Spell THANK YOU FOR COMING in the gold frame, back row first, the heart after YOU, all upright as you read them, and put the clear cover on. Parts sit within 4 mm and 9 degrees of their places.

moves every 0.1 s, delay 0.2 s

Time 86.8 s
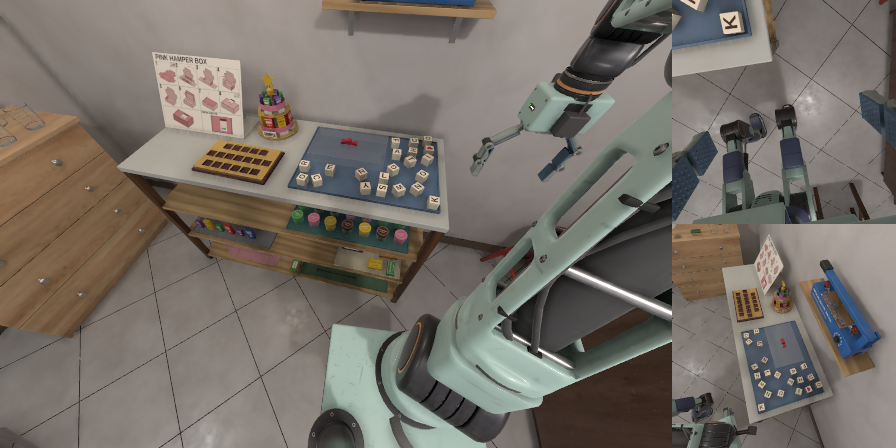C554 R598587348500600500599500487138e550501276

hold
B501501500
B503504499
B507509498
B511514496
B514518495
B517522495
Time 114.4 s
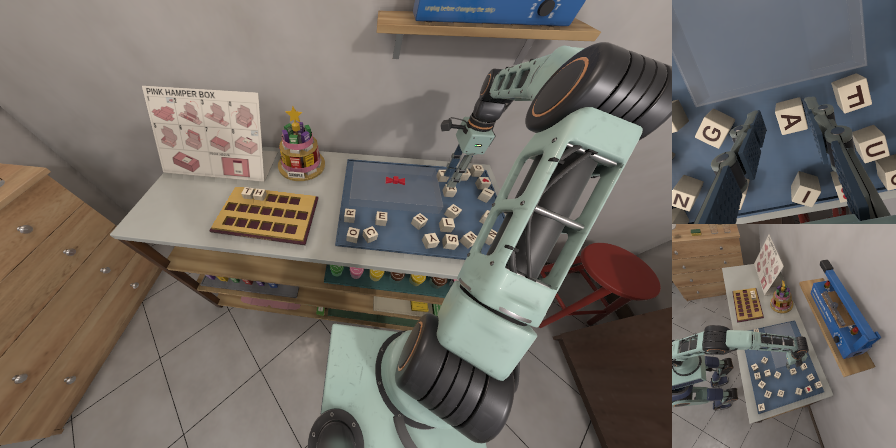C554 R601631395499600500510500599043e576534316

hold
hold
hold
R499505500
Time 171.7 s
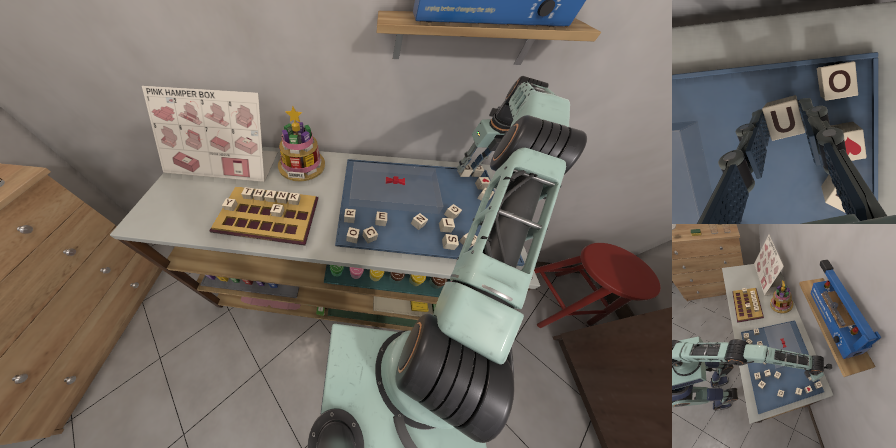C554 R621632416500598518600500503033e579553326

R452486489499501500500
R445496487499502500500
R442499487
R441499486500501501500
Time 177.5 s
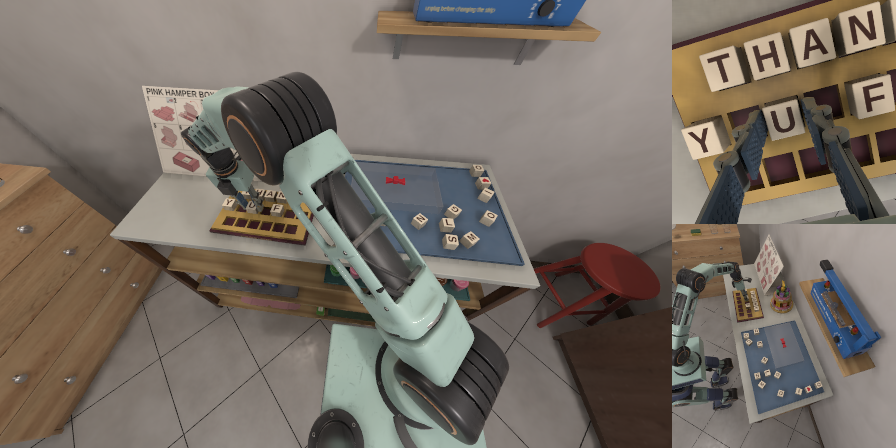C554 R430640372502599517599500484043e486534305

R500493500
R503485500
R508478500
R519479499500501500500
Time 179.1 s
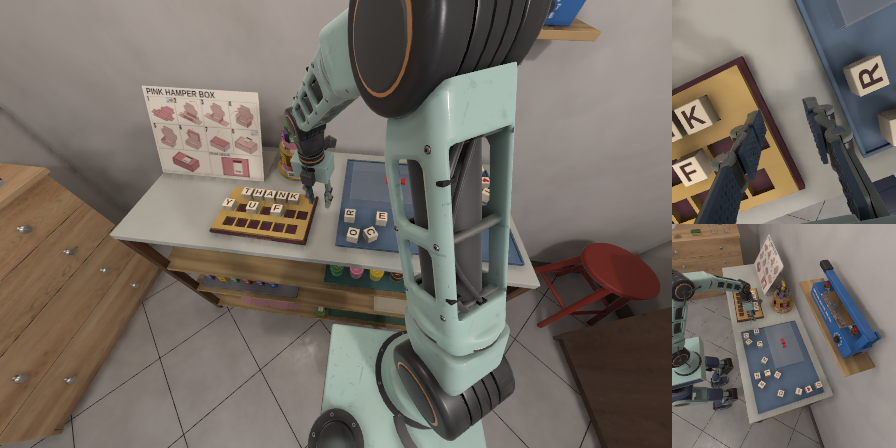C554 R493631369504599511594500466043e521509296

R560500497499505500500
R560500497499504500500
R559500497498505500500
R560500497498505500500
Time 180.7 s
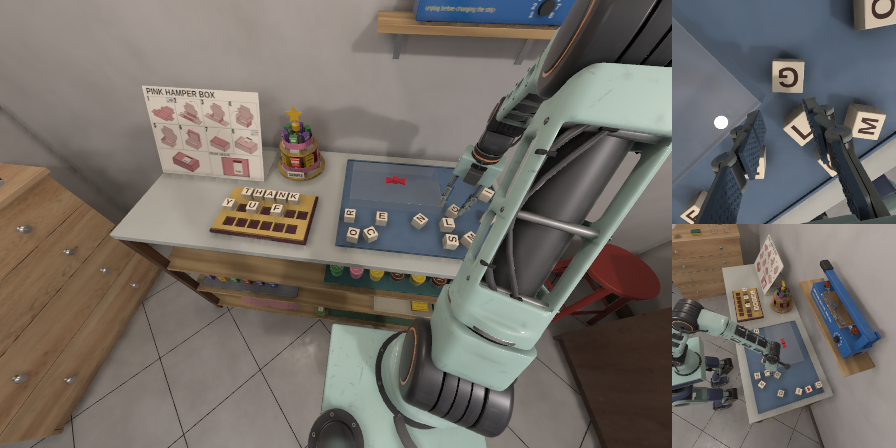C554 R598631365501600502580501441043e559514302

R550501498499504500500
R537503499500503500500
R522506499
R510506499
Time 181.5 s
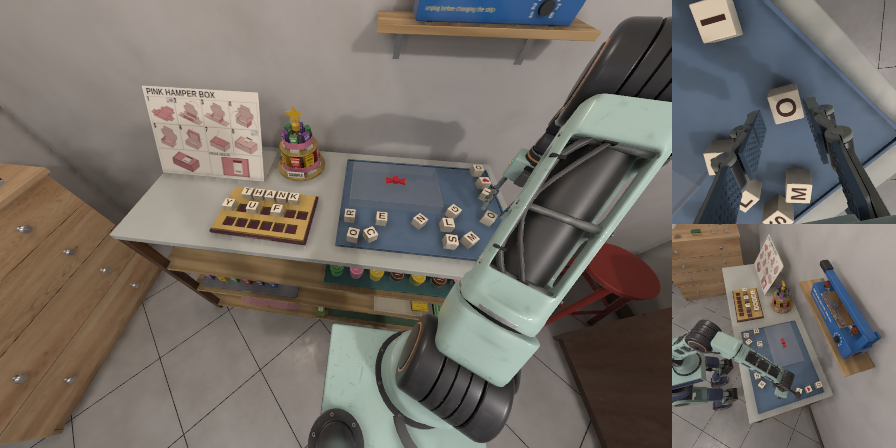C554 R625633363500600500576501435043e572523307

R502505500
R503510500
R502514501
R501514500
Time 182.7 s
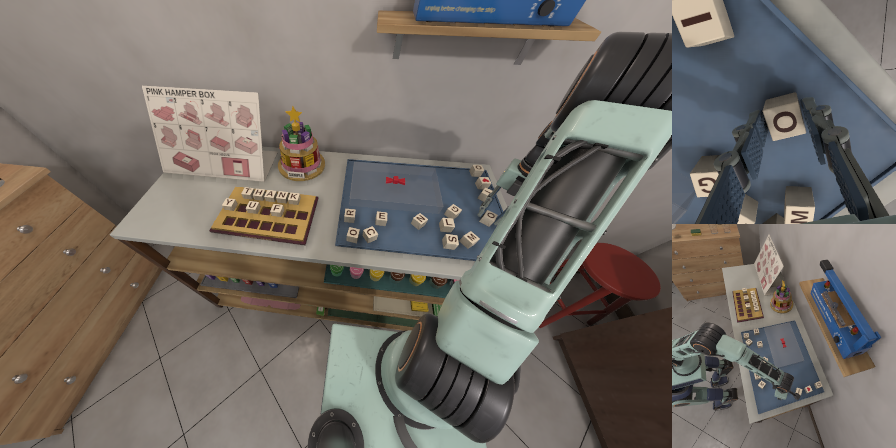C554 R626641364500600500576500435033e574526309

R500500500500500500494
R500499500
R501495500
R500488500
R499477500
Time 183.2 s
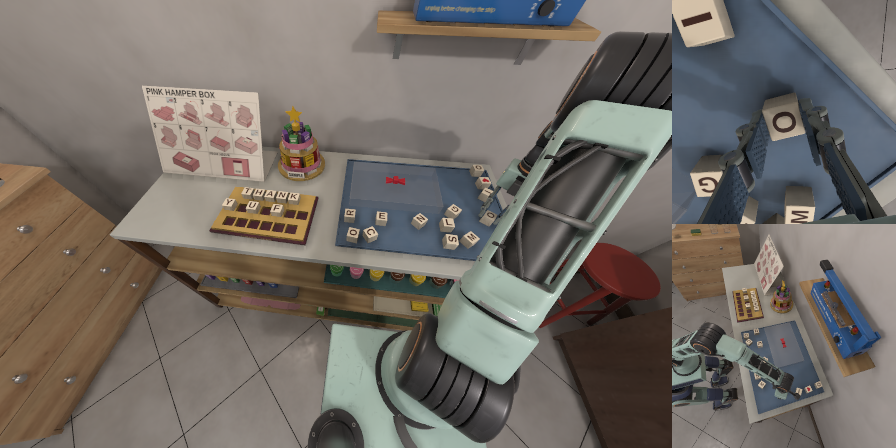C554 R626641364500600500576500435033e573525309

R495468500500501500500
R484472501499503500500
R472483502499504500500
R457492503500506500500
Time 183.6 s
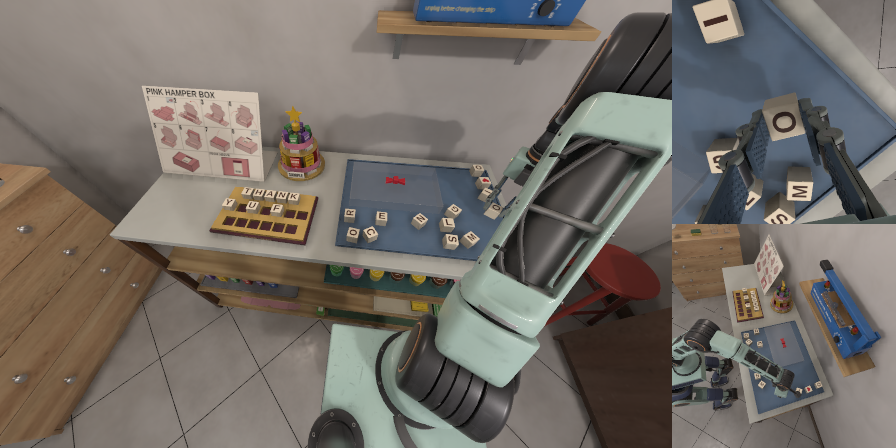C554 R622629364500600500575500433033e569520306

R446497503500508500500
R440500503500508500500
R439500504499508501500
R440500504499509501500
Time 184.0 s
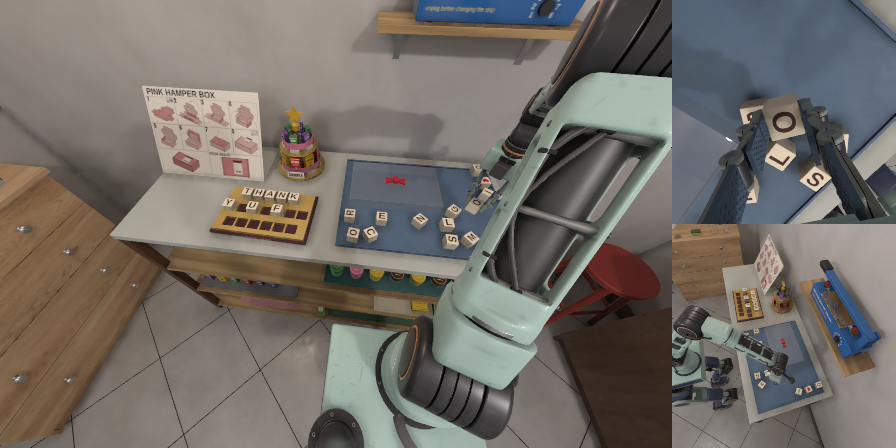C554 R601627365501600500567500426033e557514302

R440500504500509501500
R440500503500508500500
R440500503500508501500
R441500504500508501500
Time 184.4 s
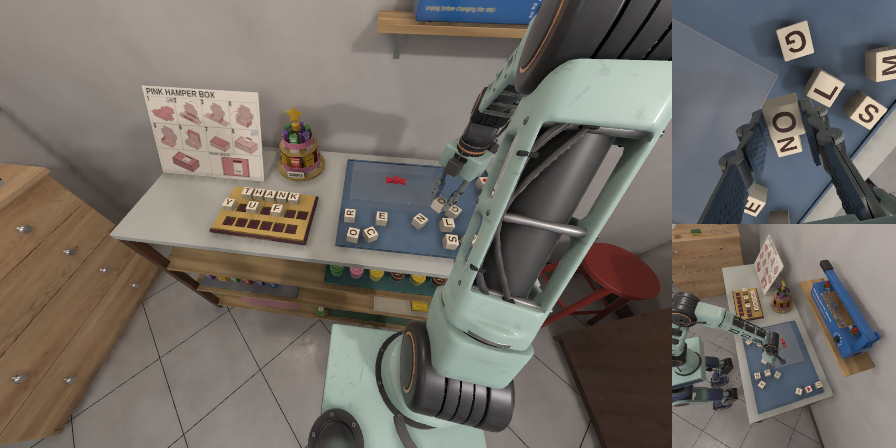C554 R574627366501600500557500418033e545509298

R440500504500509501500
R440499503500509500500
R440500503500509500500
R440500503500508501500
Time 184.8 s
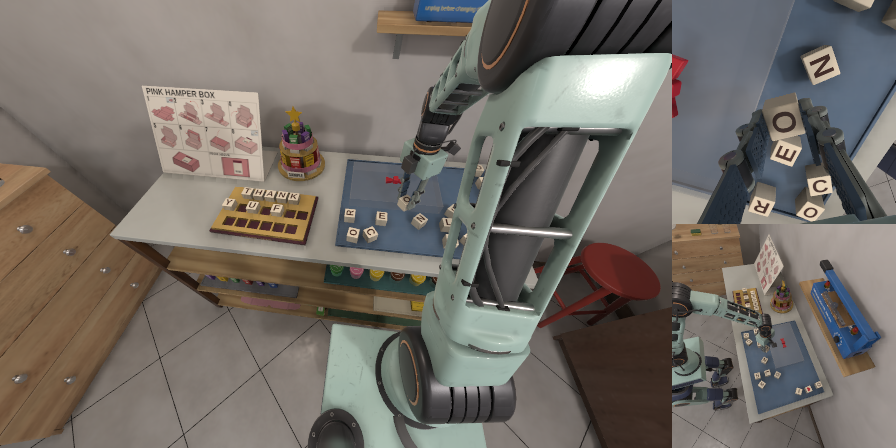C554 R548627368501600500546500411033e536508296

R439500504500508501500
R440500504500509501500
R440500504500509501500
R440500504500509501500
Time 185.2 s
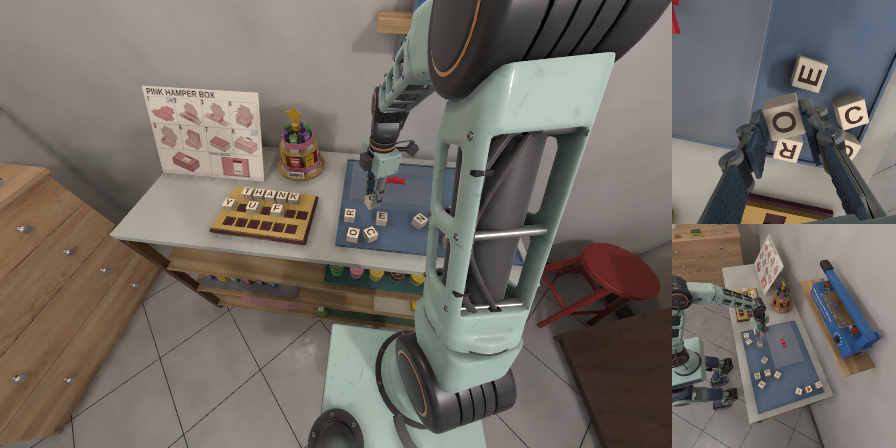C554 R525627369500600500535500407033e529508296

R440500504500508500500
R439500503501508500500
R440500503501509501500
R441500504500509501500
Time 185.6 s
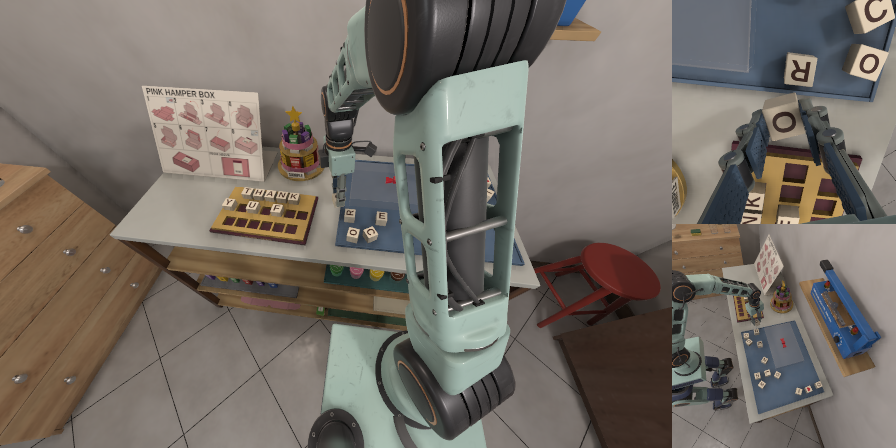C554 R495627370501600500521499402033e516512298

R441501504500508501500
R440500504500508500500
R440499504501509500500
R440500504501509501500
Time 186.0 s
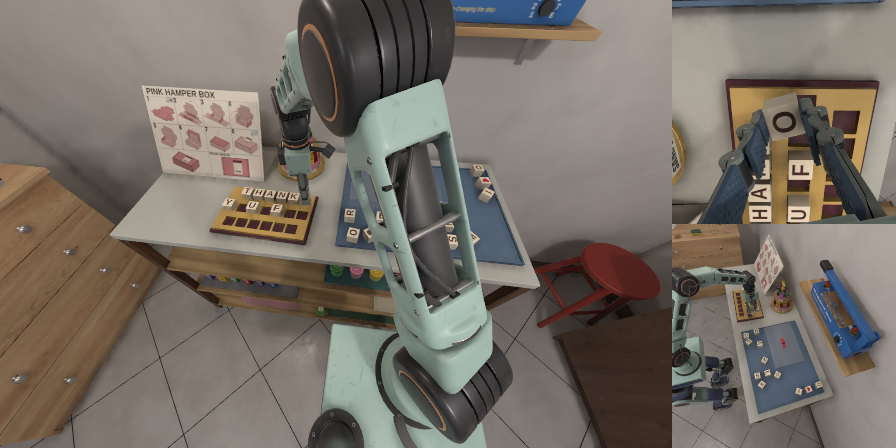C554 R469627372501600499508499400033e503519302

R441501503501508501500
R441500504500508501500
R440500504500509501500
R445502504501508501500
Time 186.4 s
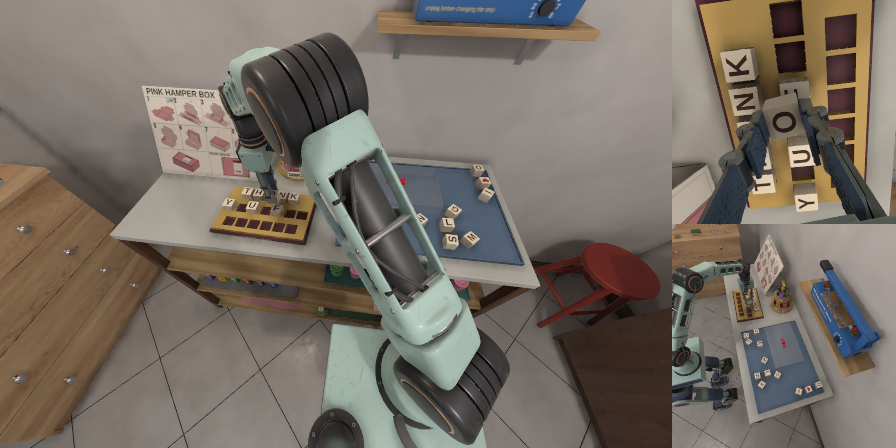C554 R442627373501600499495499400033e490530305

R451504503501507501500
R465511503500505501500
R481517503
R492517502501501501500
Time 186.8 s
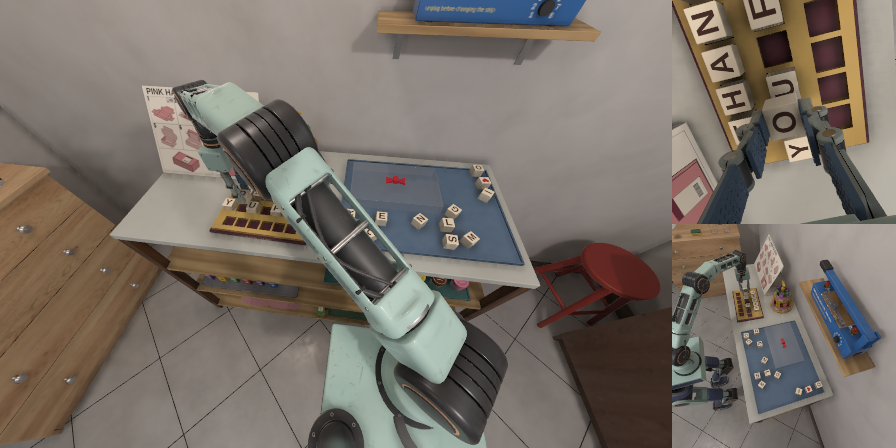C554 R422630374501600499485500401033e479546309

R497511500
R500505500
hold
hold
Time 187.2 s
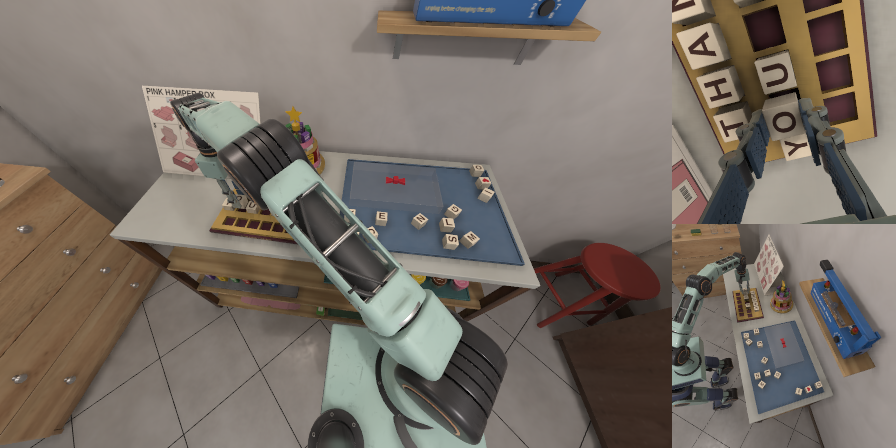C554 R420635374500600500484500401033e477549310

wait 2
R499502498
R499503497
R499504498
R500505500
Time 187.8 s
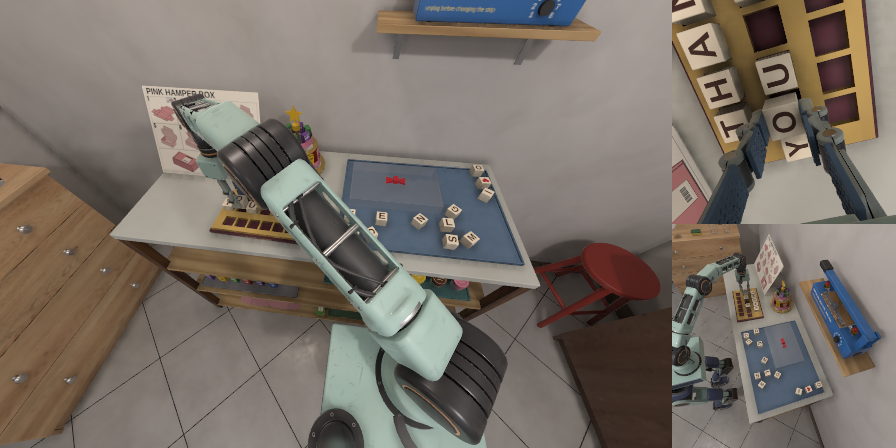C554 R420636374500600500484500401033e477549309

R500506500
R500506500
R500505500
R500505500
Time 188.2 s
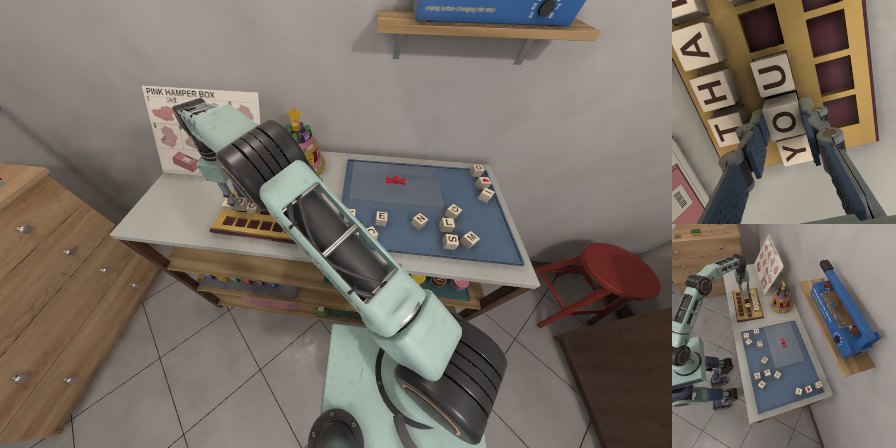C554 R419638374500600500484500401033e477550309

R500505500
R500505500
R500503500
R500501500
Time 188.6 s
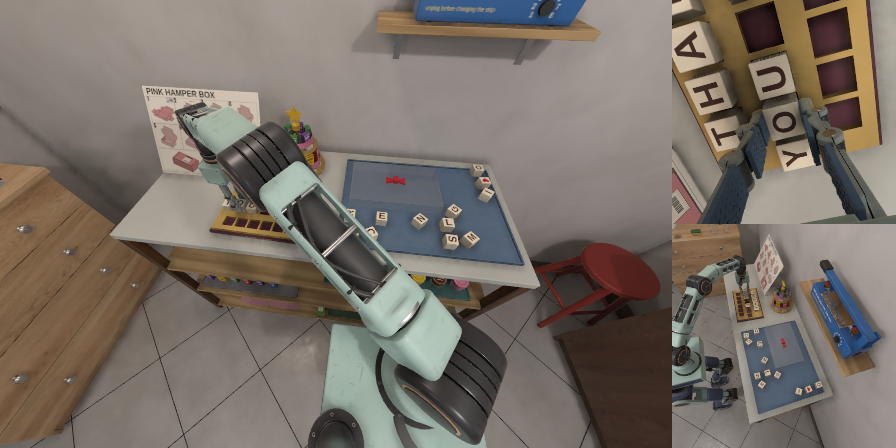C554 R419640374500600500484500401033e476550310

hold
hold
R500501500500500500510
hold
hold
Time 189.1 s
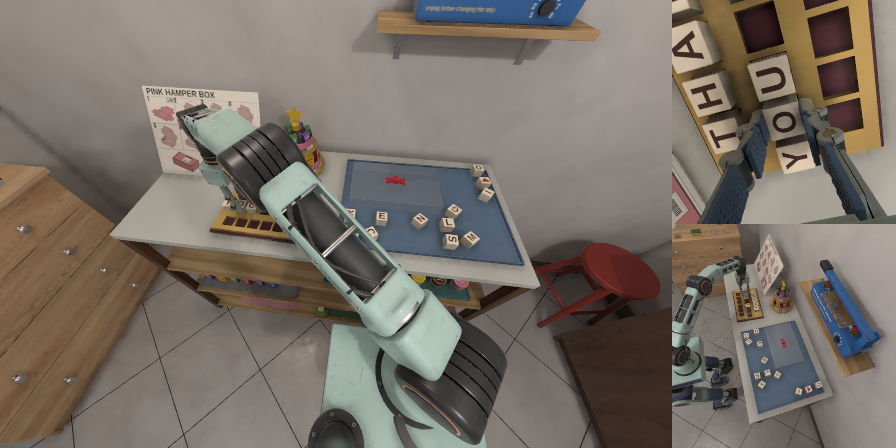C554 R419640374500600500484500401034e476550310

hold
R500497500
R500492500
R503482500
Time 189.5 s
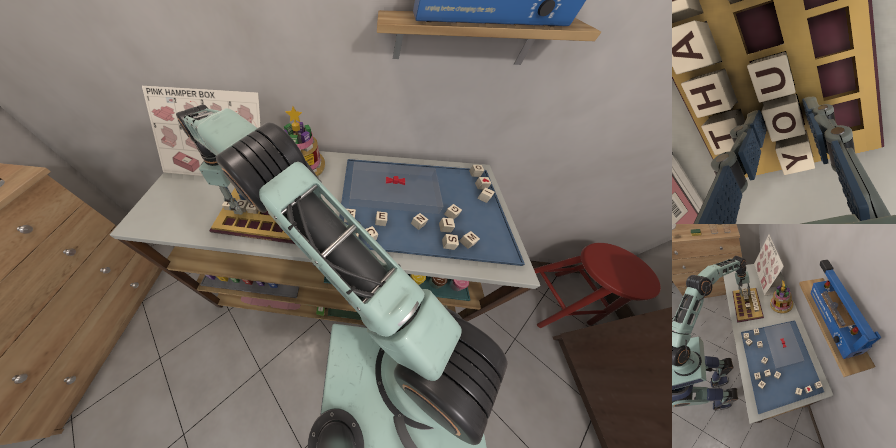C554 R419640374500600500484500401043e476550310

R508471501
R519468503500499499500
R534475505
R546486506499499498500
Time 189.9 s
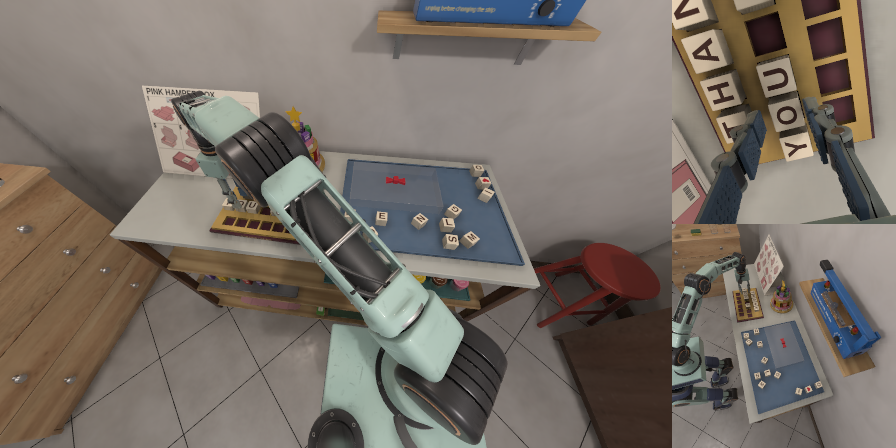C554 R424630374500600501485501401043e480544308

R554494507
R558499508499499498500
R561500508499499497500
R559500508
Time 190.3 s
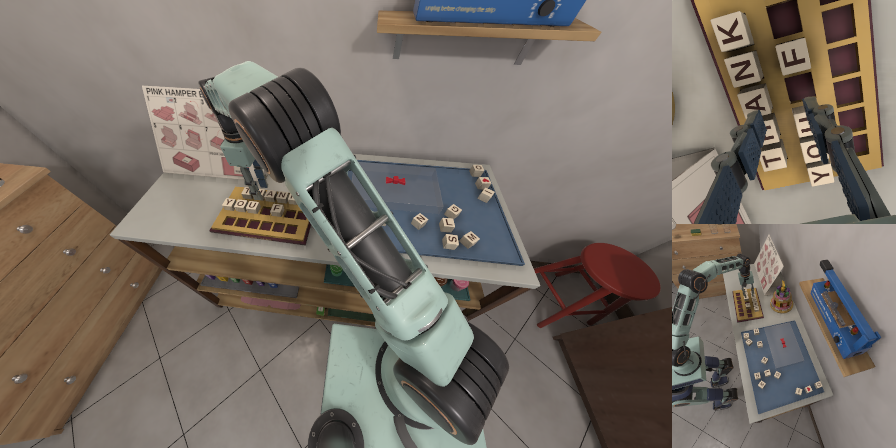C554 R446626378502600500486500401043e490531307

R559500508500499498500
R559500509500499497500
R558500508499499497500
R559500508499499498500
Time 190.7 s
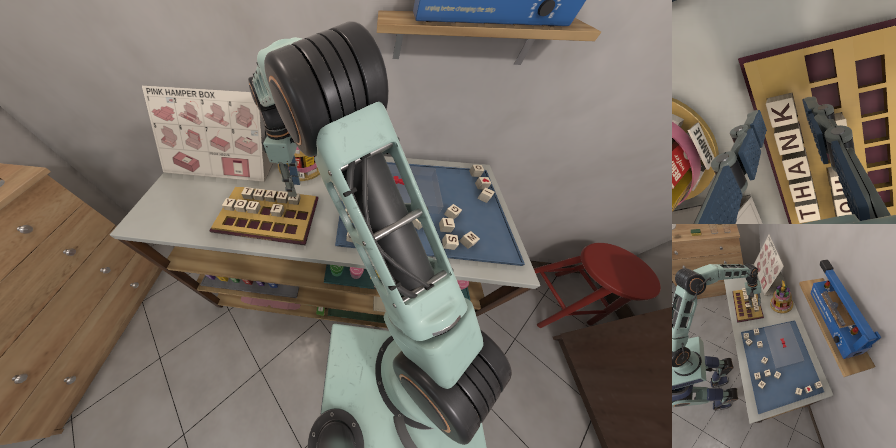C554 R472626381505600500487501401043e500524307

R560500509500499498500
R560500509500499497500
R558500508499499497500
R559500508499499498500
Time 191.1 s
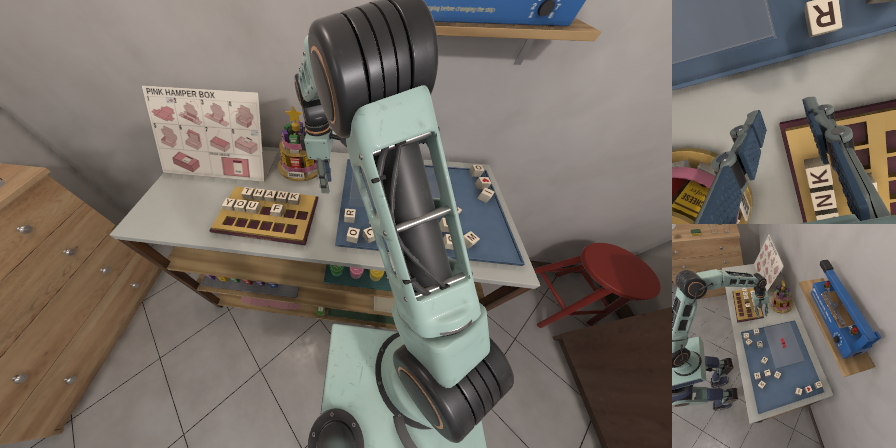C554 R498626385508600499489500401043e510520308

R559500508500499498500
R559500508500499498500
R559500508500499497500
R559500509500499497500
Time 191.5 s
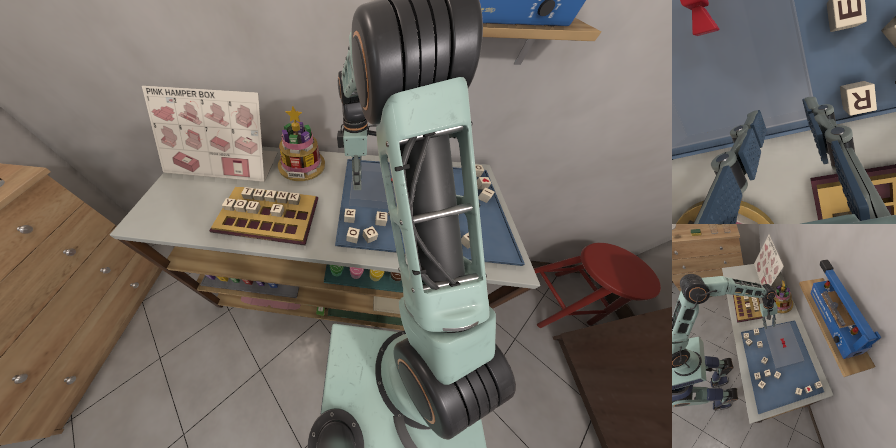C554 R524626389511599499491500400043e519519310

R559500509500499498500
R559500508500499498500
R560500508500499498500
R558500508500499498500
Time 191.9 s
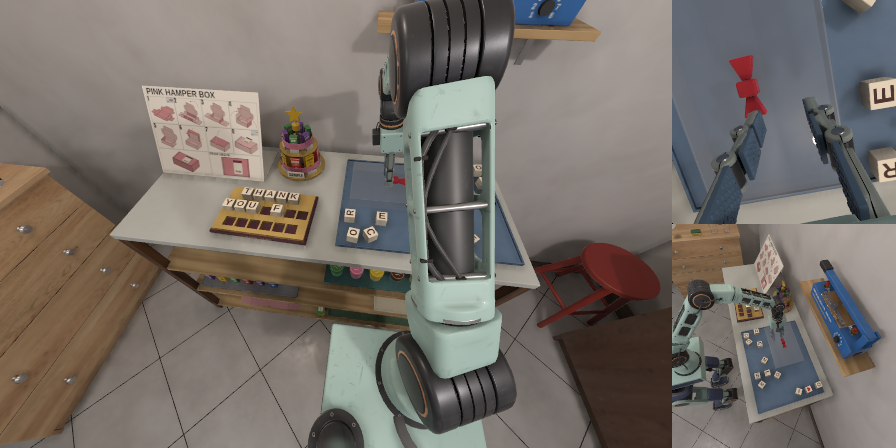C554 R550626393514599499492500400043e528521314

R558500509500499497500
R559500508500499497500
R558500508500499498500
R559500508501499498500
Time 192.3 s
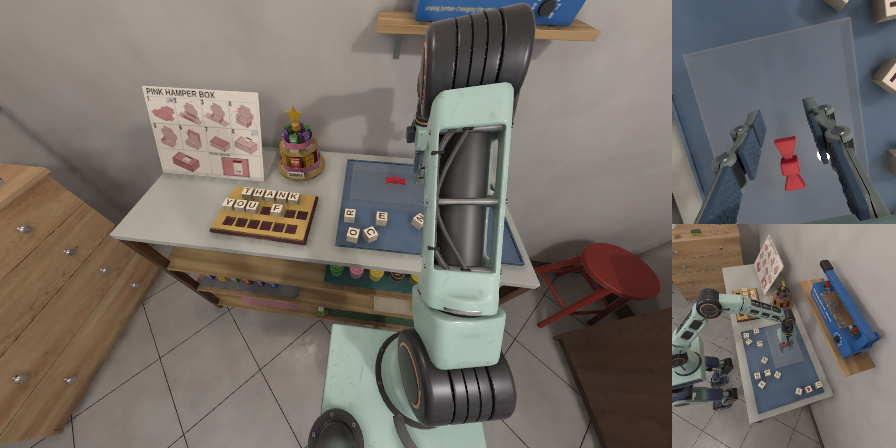C554 R572626396517599498494499400043e535524318

R559500509501499497500
R560500509500499497500
R559500508500499498500
R560501508501499498500
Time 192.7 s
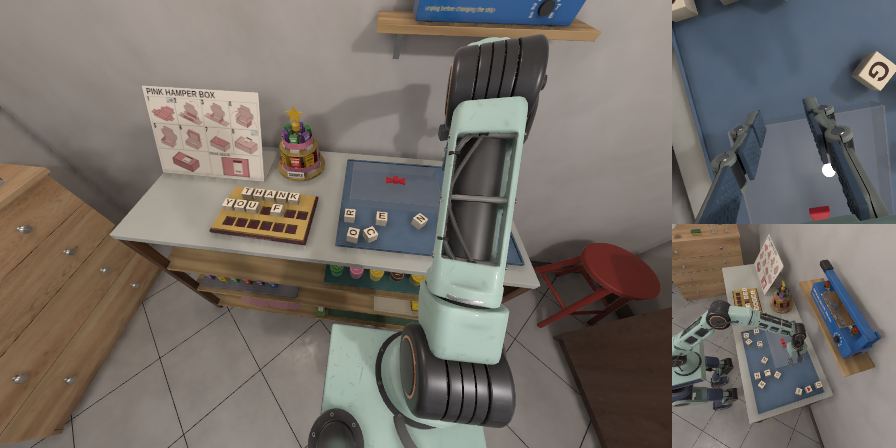C554 R601626400520598499495499400043e550533325

R559501508501499497500
R555506508
R548514507500499498500
R535517506
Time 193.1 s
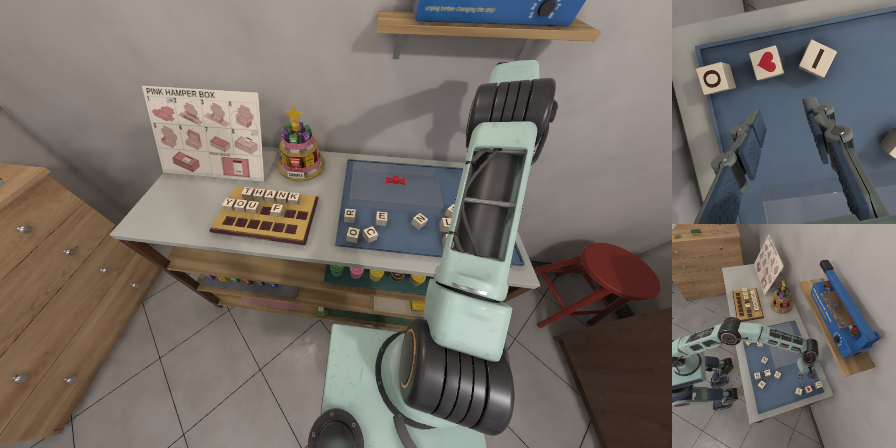C554 R626627404522597499497500400043e566547330

R520514504
R508508502
R503503501
hold
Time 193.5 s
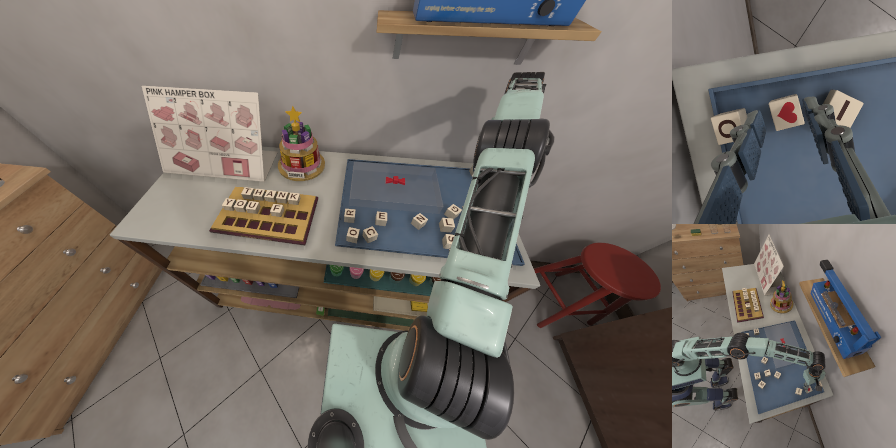C554 R637633405523597499497499400043e574559332

hold
hold
R502501499
R505504499
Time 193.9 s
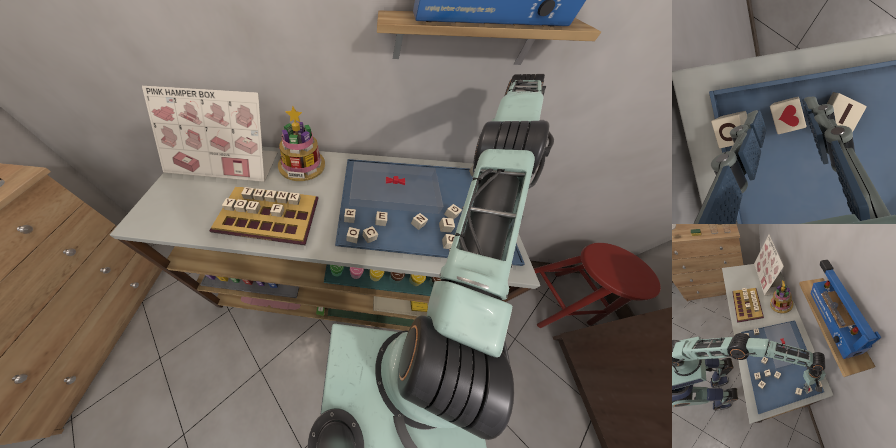C554 R637633405524597499497500400043e574559332

R504508499
R501510500
R500511500
R500512500
